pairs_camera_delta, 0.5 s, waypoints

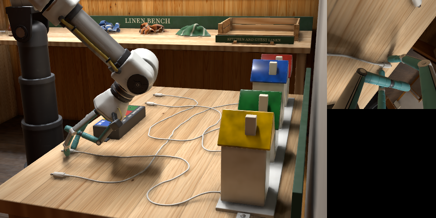R -227 110 1132, -60 71 36, -77 -64 -3, 52, tips 0 53 154, 19 11 200, -19 11 200. Base. Camera 446, -3 -95 -30

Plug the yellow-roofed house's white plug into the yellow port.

position x=+0 y=+0 z=+0 grip=-19 thumb thumb_x=+0 thumb_y=+0 thumb_z=+0 index index_x=-27 index_y=-15 index_z=-10 middle middle_x=+27 middle_y=-14 middle_z=-10 | base forward=+0 left=+0 turn_left=+0.0
